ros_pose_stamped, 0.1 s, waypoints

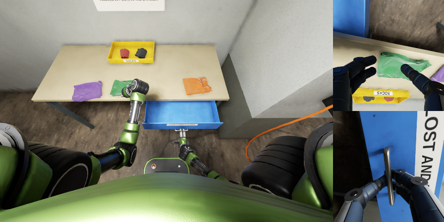R 402 -124 697, 96 1 -27, 27 0 96, 0, tips 0 -4 144, 12 2 146, -12 2 146. L 580 244 932, 41 15 -90, -19 98 8, 43, tips 0 31 145, 12 -30 146, -12 -29 147. Base. Head 0 63. Camera 98 -1 1644, 45 0 -89, 0 -100 0
right_pose: {position: {x: 0.4021, y: -0.1236, z: 0.6967}, orientation: {x: 0.561, y: 0.564, z: 0.430, w: 0.426}}
right_gripper: {position: 0.0000}
right_thumb: {thumb_x: 0.0000, thumb_y: -0.0039, thumb_z: 0.1435}
right_index: {index_x: 0.0115, index_y: 0.0017, index_z: 0.1457}
right_middle: {middle_x: -0.0115, middle_y: 0.0018, middle_z: 0.1458}
left_pose: {position: {x: 0.5796, y: 0.2436, z: 0.9316}, orientation: {x: -0.083, y: 0.971, z: 0.058, w: 0.216}}
left_gripper: {position: 0.0433}
left_thumb: {thumb_x: 0.0000, thumb_y: 0.0308, thumb_z: 0.1455}
left_index: {index_x: 0.0115, index_y: -0.0296, index_z: 0.1463}
left_middle: {middle_x: -0.0115, middle_y: -0.0294, middle_z: 0.1466}
base: {forward: 0.0000, left: 0.0000, turn_left: 0.000}
head: {pan: 0.000, tilt: 1.100}

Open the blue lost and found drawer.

right_pose: {position: {x: 0.3835, y: -0.1244, z: 0.6961}, orientation: {x: 0.561, y: 0.566, z: 0.429, w: 0.425}}
right_thumb: {thumb_x: 0.0000, thumb_y: 0.0106, thumb_z: 0.1359}
right_index: {index_x: 0.0115, index_y: -0.0161, index_z: 0.1356}
right_middle: {middle_x: -0.0115, middle_y: -0.0171, middle_z: 0.1349}
left_pose: {position: {x: 0.5790, y: 0.2440, z: 0.9319}, orientation: {x: -0.082, y: 0.970, z: 0.058, w: 0.220}}
left_gripper: {position: 0.0435}
left_thumb: {thumb_x: 0.0000, thumb_y: 0.0310, thumb_z: 0.1455}
left_index: {index_x: 0.0115, index_y: -0.0299, index_z: 0.1463}
left_middle: {middle_x: -0.0115, middle_y: -0.0297, middle_z: 0.1466}
base: {forward: -0.0004, left: -0.0004, turn_left: 0.001}
head: {pan: 0.001, tilt: 1.099}
